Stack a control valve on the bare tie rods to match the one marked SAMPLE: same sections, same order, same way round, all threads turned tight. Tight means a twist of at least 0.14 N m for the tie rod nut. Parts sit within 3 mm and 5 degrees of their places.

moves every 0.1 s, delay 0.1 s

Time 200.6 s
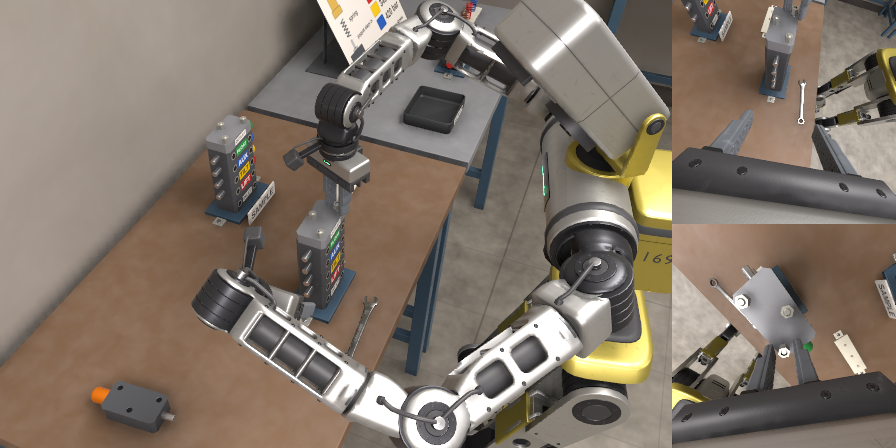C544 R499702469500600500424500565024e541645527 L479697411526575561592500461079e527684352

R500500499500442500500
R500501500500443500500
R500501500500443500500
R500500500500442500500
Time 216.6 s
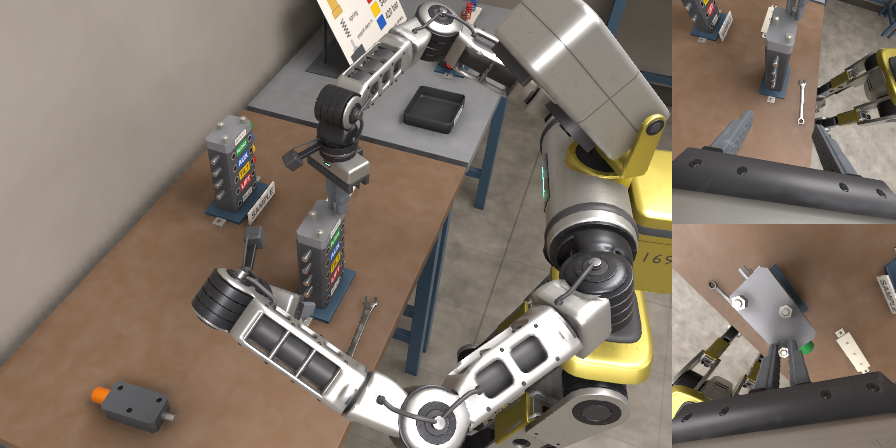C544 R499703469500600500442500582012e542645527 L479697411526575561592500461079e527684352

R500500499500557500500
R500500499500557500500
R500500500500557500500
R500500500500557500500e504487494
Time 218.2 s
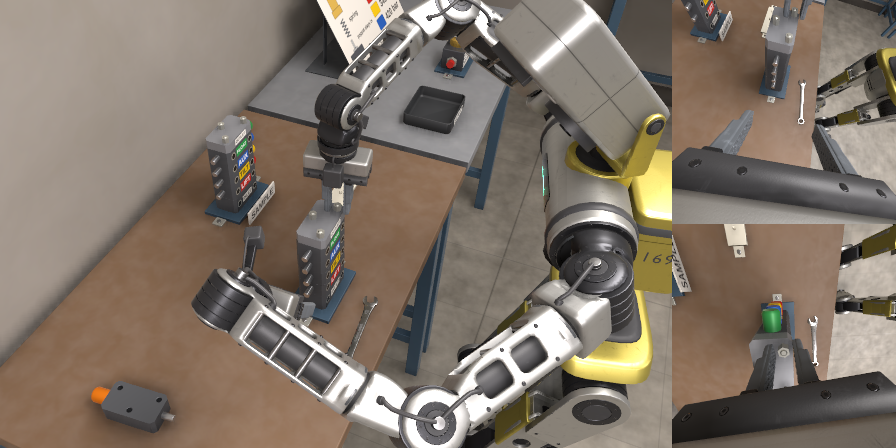C544 R499703469500600500598500478024e546632521 L479697411526575561592500461079e527684352

R500500500500457500500
R500500500500445500500
R500500500500442500500
R500500500501442500500e496510504
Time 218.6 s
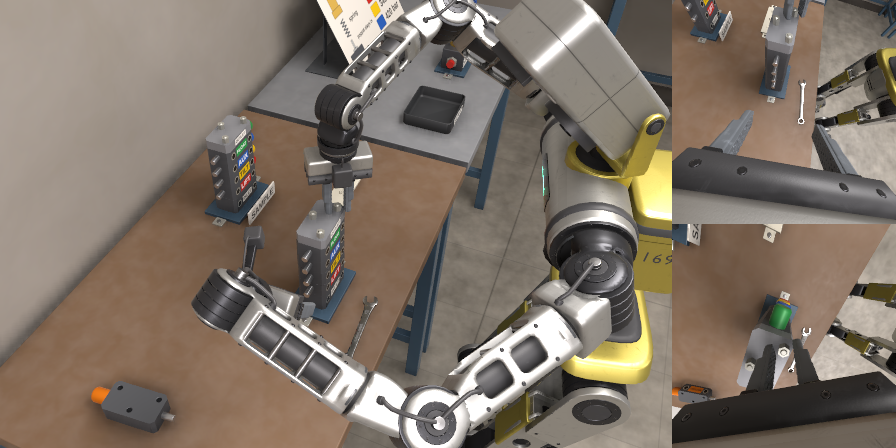C544 R499703468500600500595500532024e545636523 L479697411526575561592500461079e527684352

R500500500500442500500
R500500500500442500500
R500501501500442500500
R500500500500442500500
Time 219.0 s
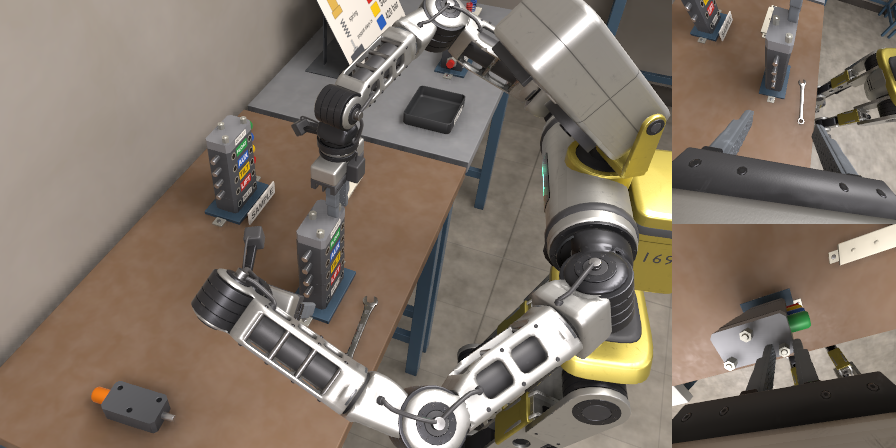C544 R499703469500600500534500594024e543641525 L479697411526575561592500461079e527684352

R500500499500443500500e498507502
R500500500500443500500
R500500500500442500500
R500500500500442500500
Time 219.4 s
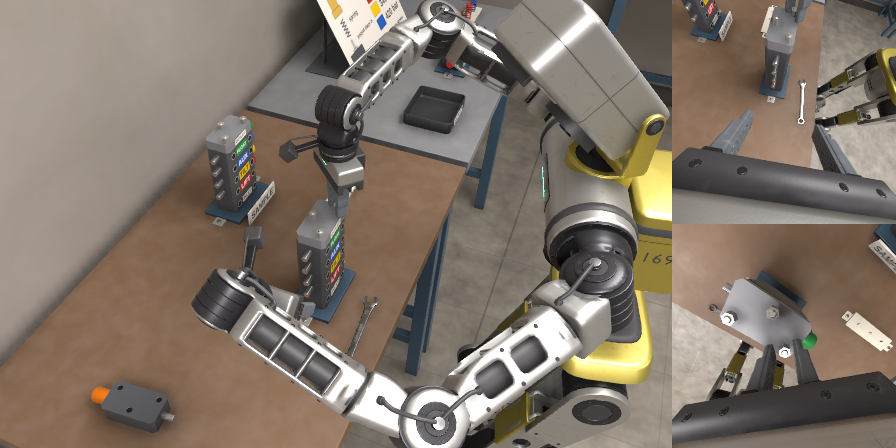C544 R499703468500600500449500586024e542645527 L479697411526575561592500461079e527684352

R500500500500442500500
R500500500500442500500
R500500500500442500500e499505501
R500501500500442500500
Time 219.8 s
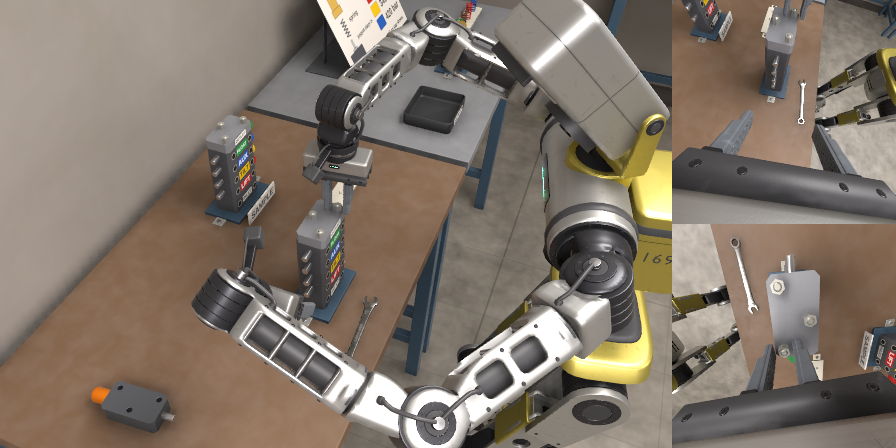C544 R499703469500600500401500515024e541649528 L479697411526575561592500461079e527684352

R500500500500443500500
R500500500500443500500
R500500500500442500500
R500500500500442500500
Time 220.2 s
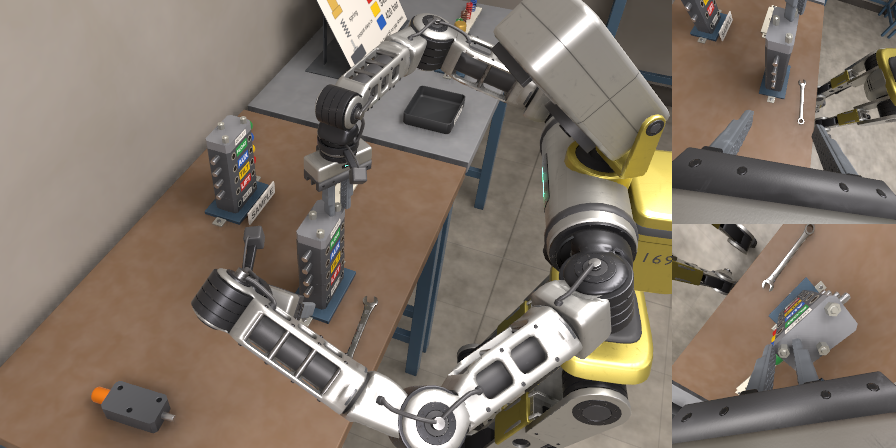C544 R499703469500600500426500433024e540652528 L479697411526575561592500461079e527684352

R500500500500443500500e498504499
R500500500500450500500
R500500500500460500500
R500501500501473500500
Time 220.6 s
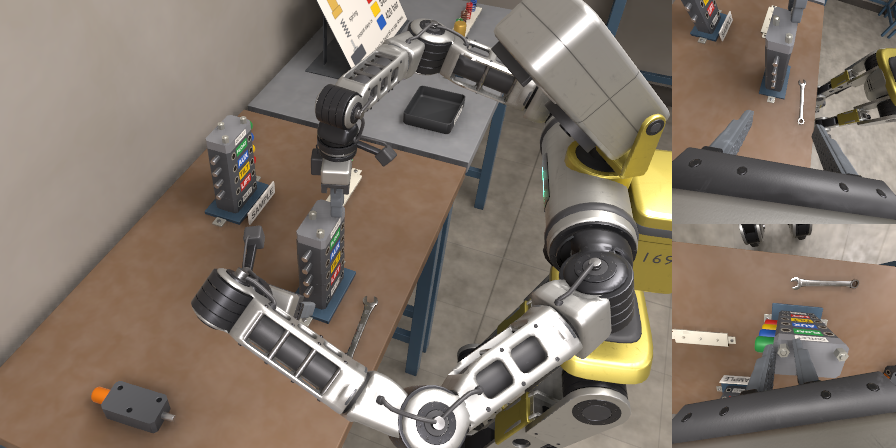C544 R499703469500600500501500400024e539654528 L479697411526575561592500461079e527684352

R500500500501484500476
R500500500500492500500
hold
hold
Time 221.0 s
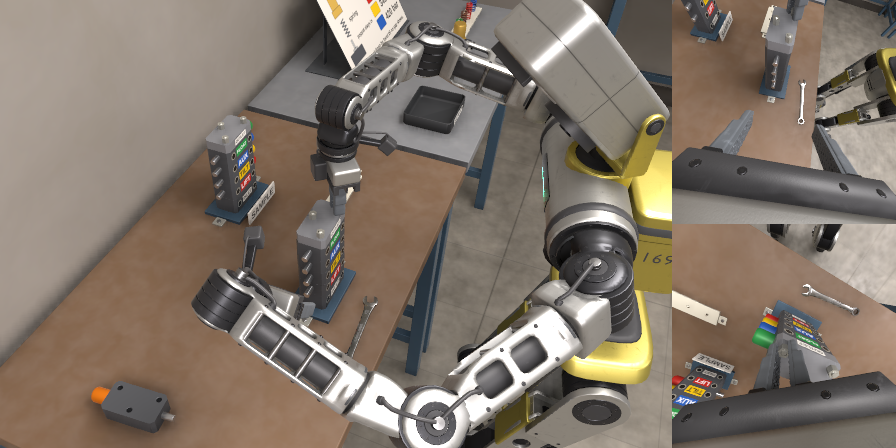C544 R499703469500600500530500404012e539655528 L479697411526575561592500461079e527684352

R500500499500502500500
R500500499500520500500
R500500499500543500500
R500500499500555500500
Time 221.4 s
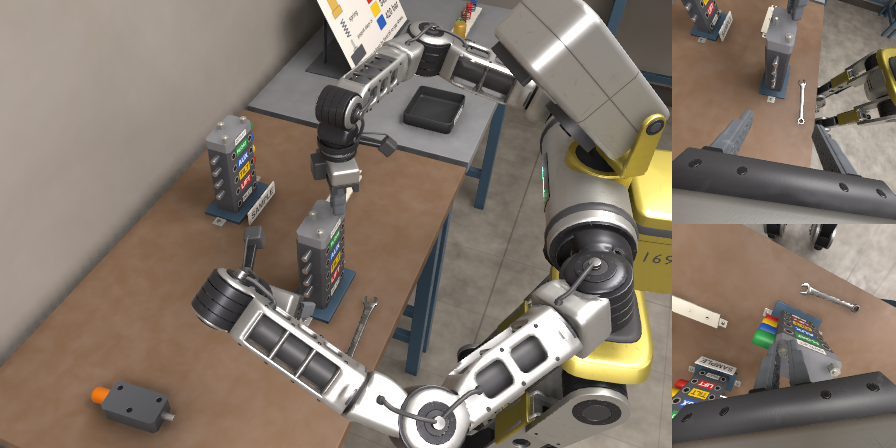C544 R499703469500600500517500402012e539655528 L479697411526575561592500461079e527684352

R500500499500557500500e502491499
R500500499500558500500
R500500499500558500500
R500500499500558500500
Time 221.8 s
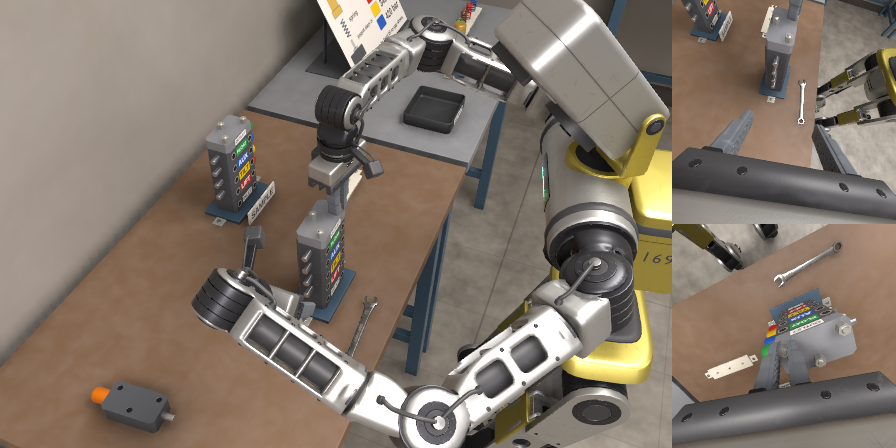C544 R499703469500600500436500423012e540652528 L480697411526575561592500461079e527684352

R500500499500558500500
R500500499500558500500
R500500499500558500500e503490499
R500500499500558500500
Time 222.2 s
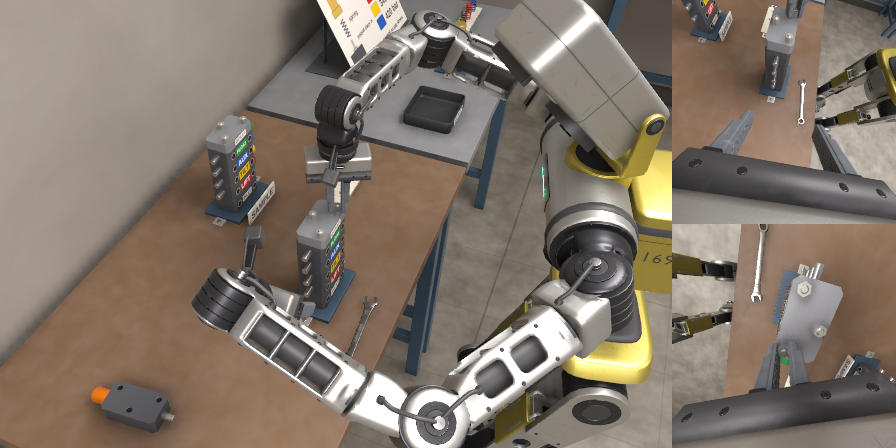C544 R499703469500600500400500501012e540650528 L480697411526575561592500461079e527684352

R500500499500558500500
R500500500500558500500
R500500500500558500500
R500500499500558500500
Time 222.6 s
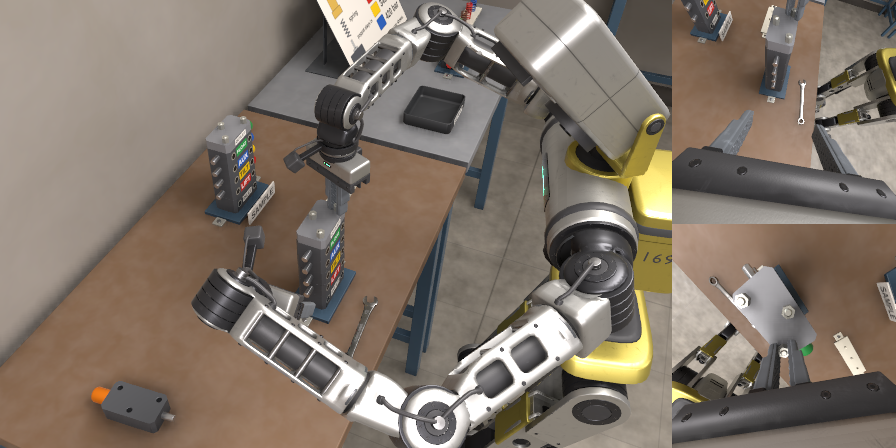C544 R499703469500600500438500578012e541646527 L479697411526575561592500461079e527684352

R500500499500558500500e504488496
R500500499500558500500
R500500500500558500500
R500501500500558500500
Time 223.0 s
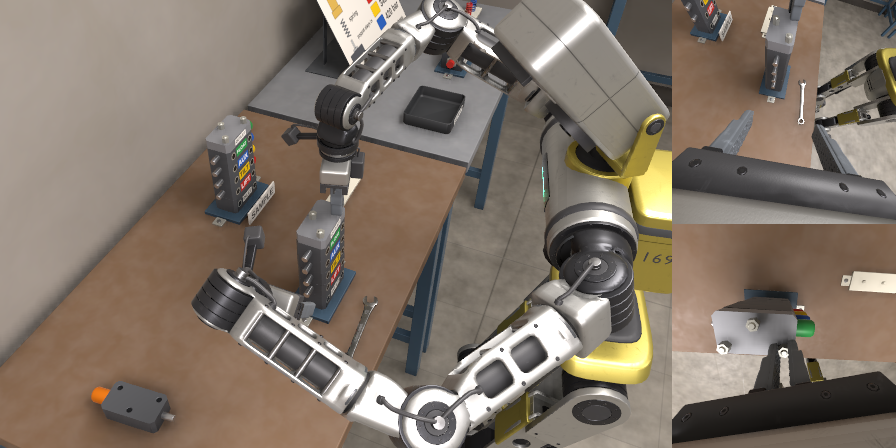C544 R499703469500600500522500598012e543641525 L480697411526575561592500461079e527684352

R500501499500557500500
R500501499500546500500
R500501499500533500500
R500501499500527500500
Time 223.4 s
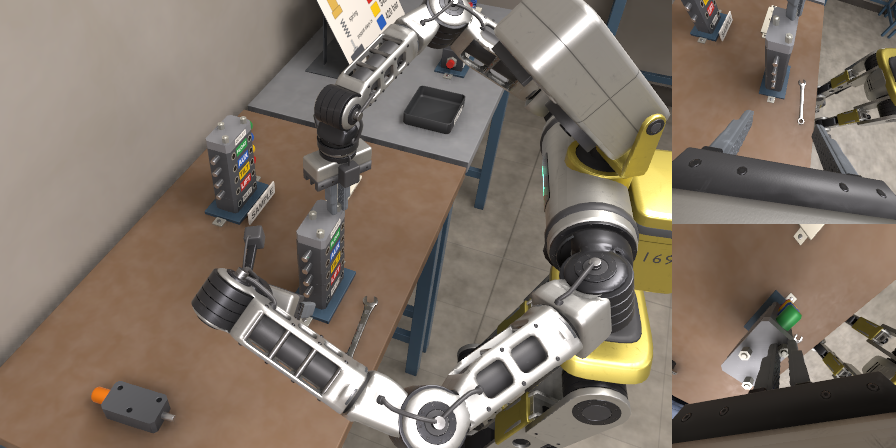C544 R499703469500600500586500551012e544637524 L480697411526575561592500461079e527684352

R500501499500526500500e503492495
R500501499500526500500
R500501499500525500500
R500501499500525500500
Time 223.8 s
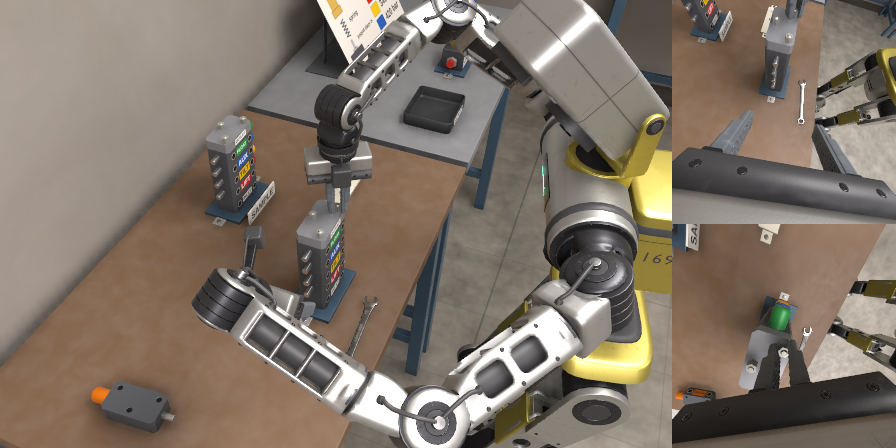C544 R499703469500600500599500513012e545634522 L480697411526575561592500461079e527684352

R500501499500525500500
R500501499500518500500
hold
hold
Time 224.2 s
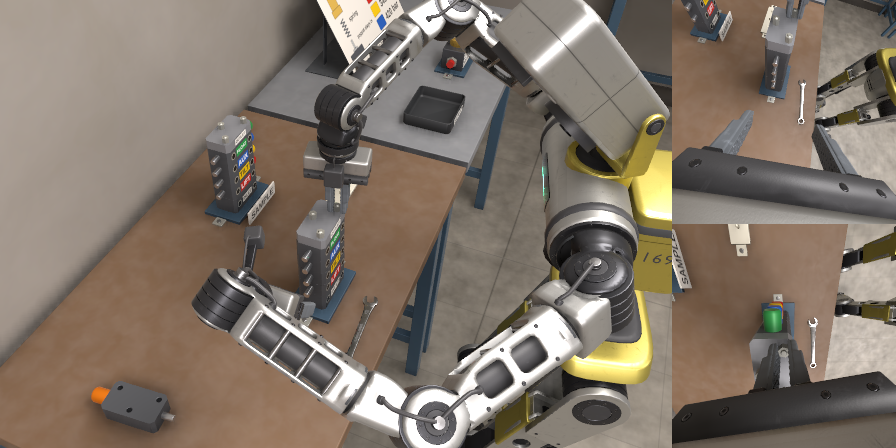C544 R499703469500600500598500480013e546632521 L480697411526575561592500461079e527684352

R500500500500500500500
hold
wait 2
R500500500500500500512
hold
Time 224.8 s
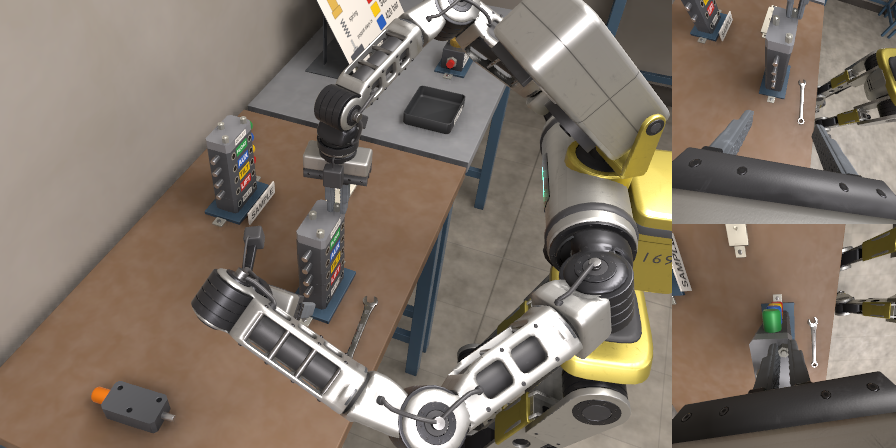C544 R499703469500600500598500479014e546632521 L479697411526575561592500461079e527684352

hold
R500493500
R500483500
R501477507500491500500
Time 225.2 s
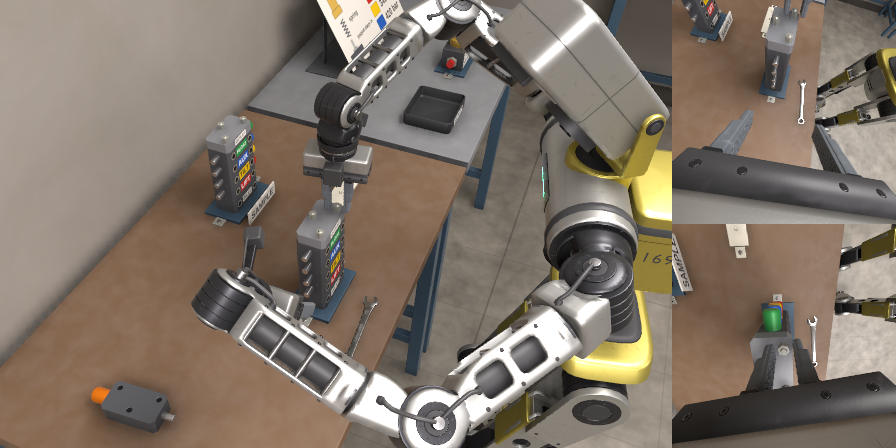C544 R499701469500600500598500479025e547632521 L479697411526575561592500461079e527684352

R503478519500478500540
R505482528500468500540
R506488532500463500540
R506491533500461500500
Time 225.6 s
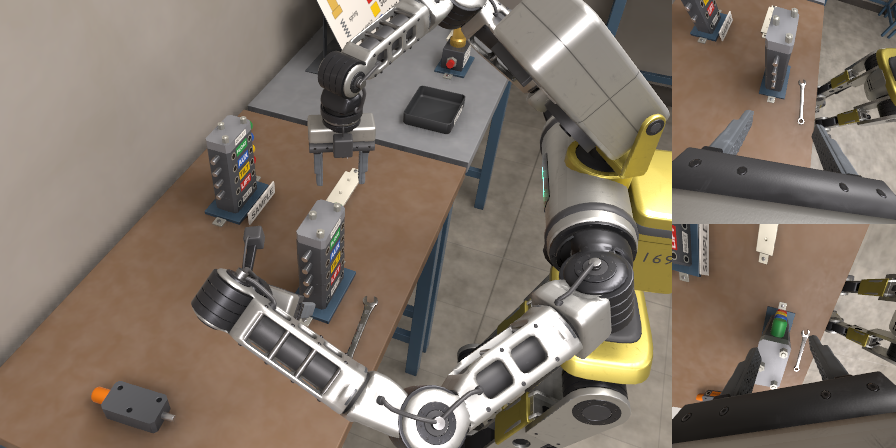C544 R501692478500600500599500516078e550630528 L479697411526575561592500461079e527684352

R506492534501460500500
R507492534501460500500
R507492534500460499500
R506492533500460499500
